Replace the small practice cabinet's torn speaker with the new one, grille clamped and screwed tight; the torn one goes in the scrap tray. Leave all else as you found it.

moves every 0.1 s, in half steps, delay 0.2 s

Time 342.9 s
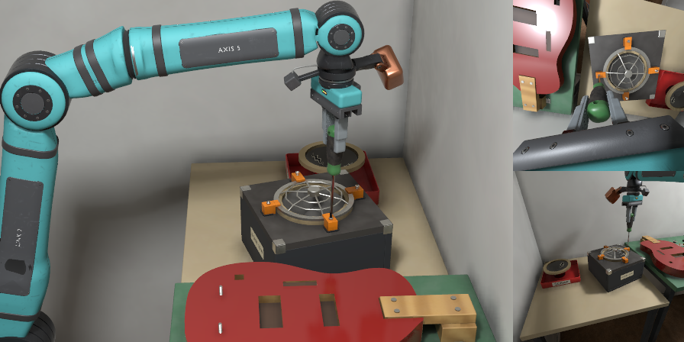C528 R533685613500600500465500594031

R494502502500654500500
R494502502499654498500
R495502503500654500500
R495502503500654500500
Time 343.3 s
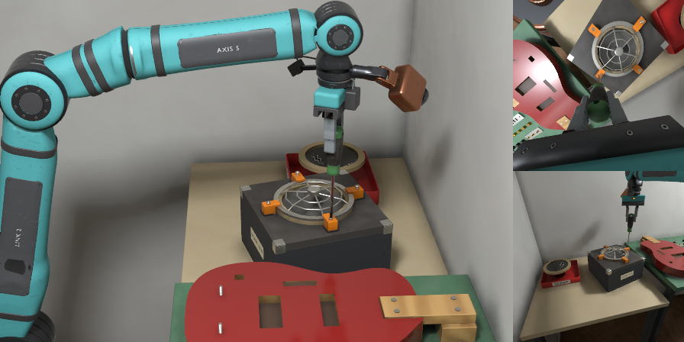C528 R533685613500600500545500589031

R497502502500656500500
R498502504500656500500
R498502504500656500500
R498502504500654500500
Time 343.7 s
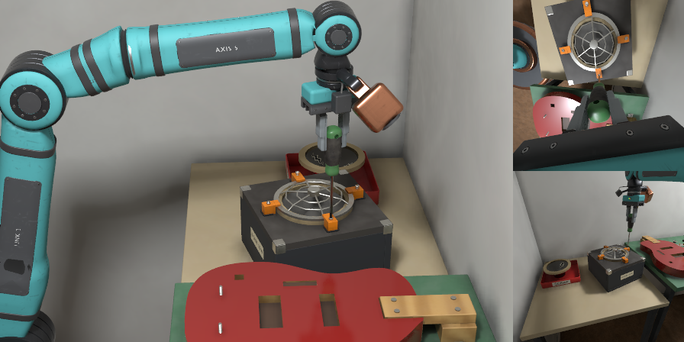C528 R532685613500600500596500527031

R498502504500652500500
R497496500500496500500
hold
hold
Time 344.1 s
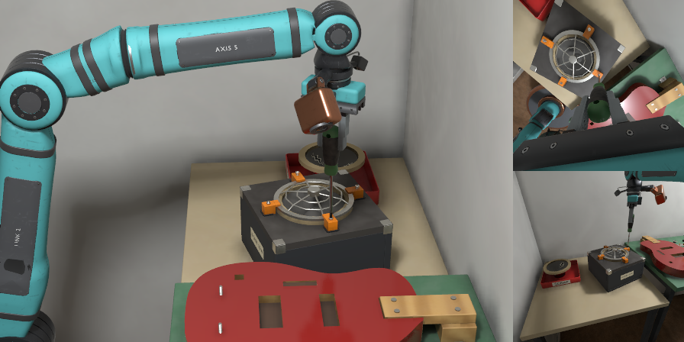C528 R532685614500600500585500448031

hold
hold
hold
hold
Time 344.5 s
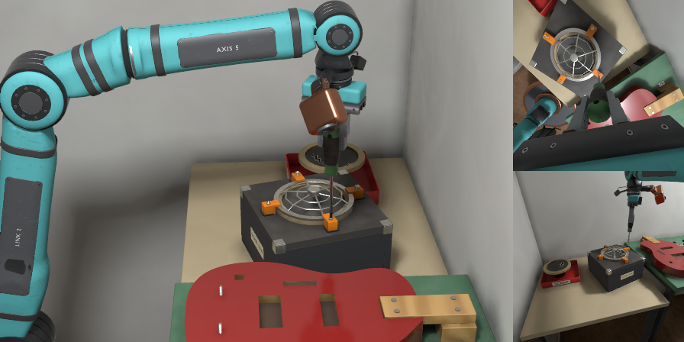C528 R533685613500600500593500464031

R496496501499504498500
R496494501499510498500
R496488501
R498482501500508500500
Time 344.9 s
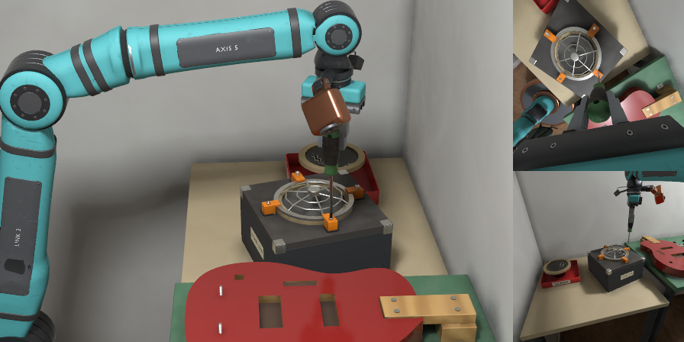C528 R532685613500600500594500466031

R498484501
R498488501
R497492500500502500500
hold
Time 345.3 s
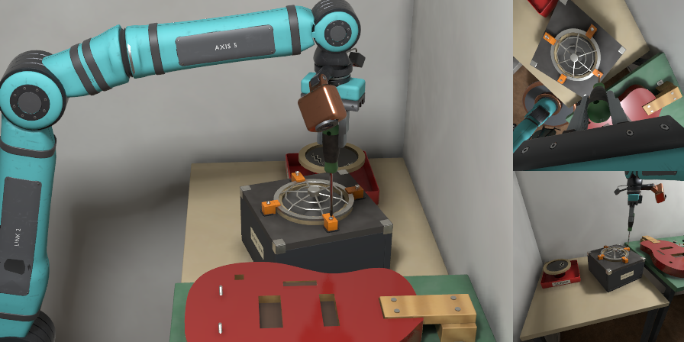C528 R532684614500600500593500462031

hold
hold
R497494502500496500500
R498490504500488500500
R501486509500466500500
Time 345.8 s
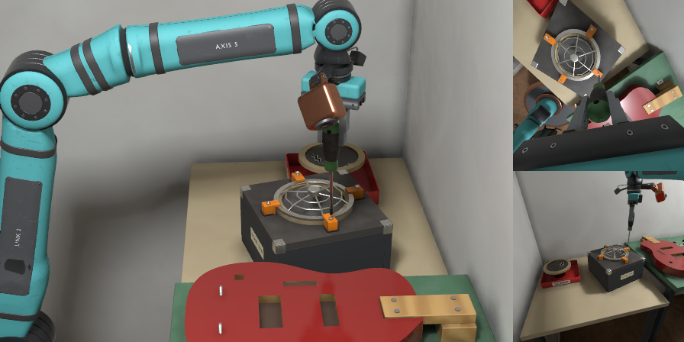C528 R532683613500600500592500461031

R505484514500440500500
R508486521500408500500
R510490527500384500500
R512492531500366500500
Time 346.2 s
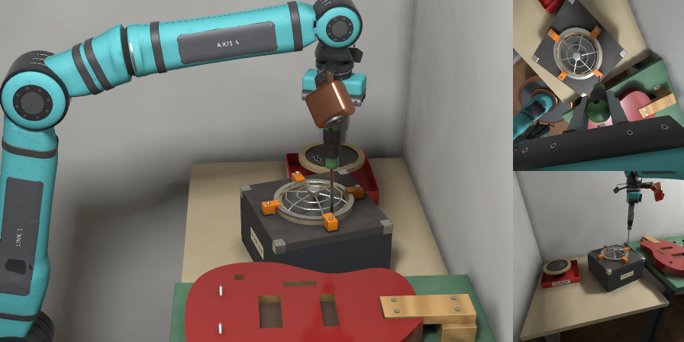C528 R533682614500600500597500475031

R513494532502358499500
R513494532502354499500
R513496532502352499500
R513494532502352499500
